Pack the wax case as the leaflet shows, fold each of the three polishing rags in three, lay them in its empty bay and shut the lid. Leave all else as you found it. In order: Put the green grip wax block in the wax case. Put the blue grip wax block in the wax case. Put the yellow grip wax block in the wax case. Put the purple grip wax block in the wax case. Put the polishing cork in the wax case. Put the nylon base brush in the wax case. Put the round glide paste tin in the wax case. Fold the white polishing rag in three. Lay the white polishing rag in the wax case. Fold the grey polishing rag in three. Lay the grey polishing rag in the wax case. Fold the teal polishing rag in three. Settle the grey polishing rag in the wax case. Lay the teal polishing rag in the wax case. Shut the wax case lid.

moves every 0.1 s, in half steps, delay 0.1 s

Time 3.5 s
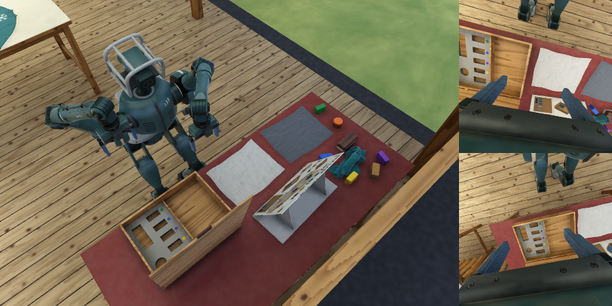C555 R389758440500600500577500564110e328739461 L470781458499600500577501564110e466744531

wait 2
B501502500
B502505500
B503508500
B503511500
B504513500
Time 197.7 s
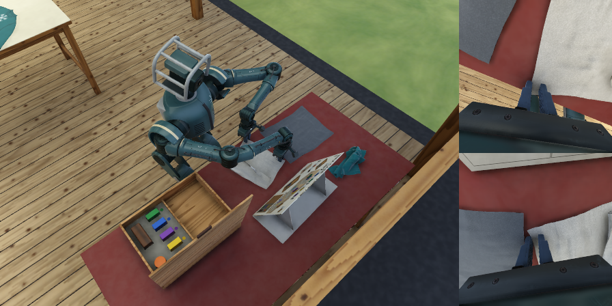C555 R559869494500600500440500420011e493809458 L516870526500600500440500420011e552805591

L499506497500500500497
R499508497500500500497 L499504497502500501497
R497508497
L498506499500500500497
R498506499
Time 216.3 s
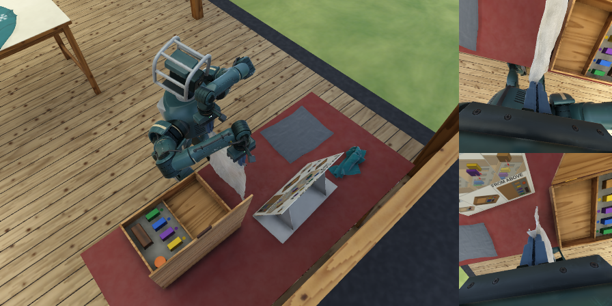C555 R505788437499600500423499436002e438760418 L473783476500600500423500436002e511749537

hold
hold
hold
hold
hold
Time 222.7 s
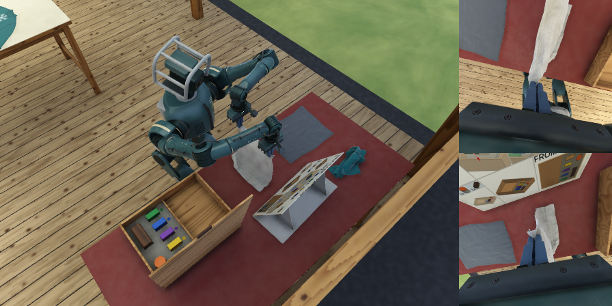C555 R538814464500600501423501436002e470767434 L505809503501600500423501436002e542764568

R472456476 L472456475
R472456476 L474456477
R475452480 L476452478
R476444482 L479448481
R478442485 L479444481
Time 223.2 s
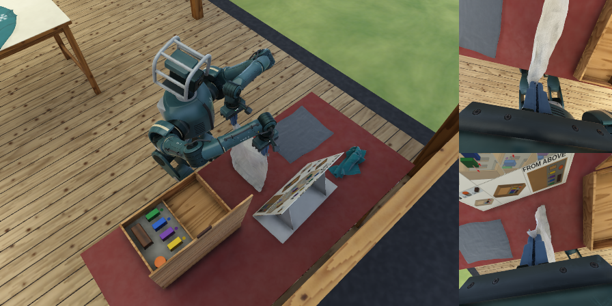C555 R531802459500600501423501436002e463763430 L499796497500600500423500436002e535758560

R478442483e480476504 L479444481
R478444483e481476507 L479444481e461466484
R478446483e484480505 L481448481e454458492
R486466491 L489466488e467470498
hold
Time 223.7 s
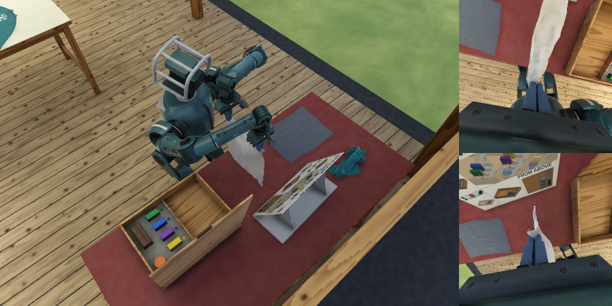C555 R525787455500600501423501436002e458757431 L494782492500600500423500436002e526750556

L502500501
hold
hold
hold
hold
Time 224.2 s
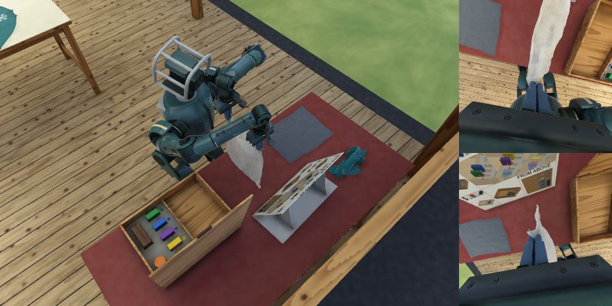C555 R525787455500600500423500436002e458757431 L493782492500600500423500436002e525748556

hold
R533500527 L533500527
R550500541 L552500541e521502555
R490502493e487498489 L490500491e475480499
R412500426e413500424 L410500426e431468426
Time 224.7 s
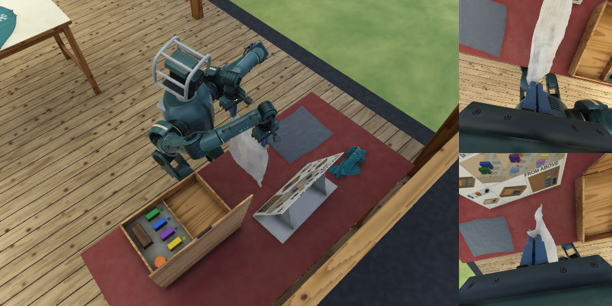C555 R531787460499600500424500435002e463757436 L500782497500600499423499436002e527749562

R454496458e462498467 L451500462503500497500
R562500551e565498560 L563500553
R555502551e544498539 L558500550
R446502460e442502450 L449502457
R436496442e451500455 L432500443
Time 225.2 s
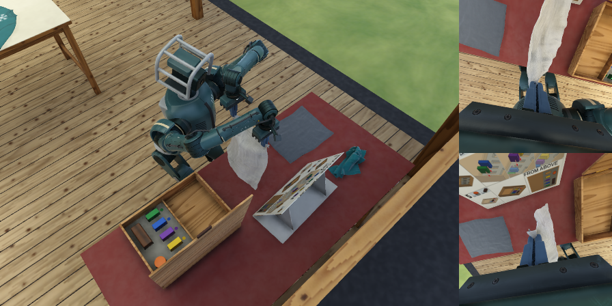C555 R528787458498600499424498435002e461757435 L498782495499600499424498435002e525747561

R544498533e553500546 L540500533
R572504565e559498552 L573498563
R470504482e462502469 L473502479
R409498421e423504432 L407502423
R473496473e486500485 L467502473
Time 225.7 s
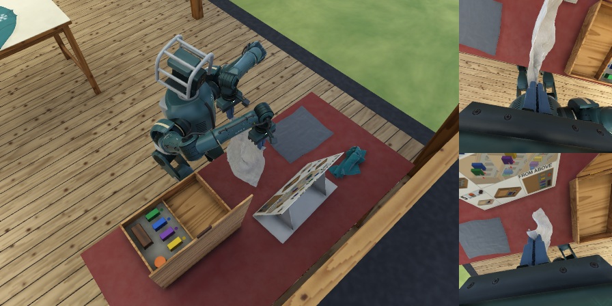C555 R522787452500600500424499436002e457757432 L491782490500600500423500436002e523746558

R549502545e542496534 L546500540
R546502546 L548498540
R506500506
hold
hold
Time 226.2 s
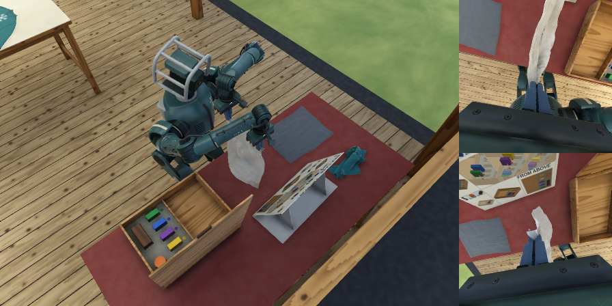C555 R524787454500600501423501436002e457757431 L493782491501600501423501436002e522746557

hold
hold
hold
hold
hold
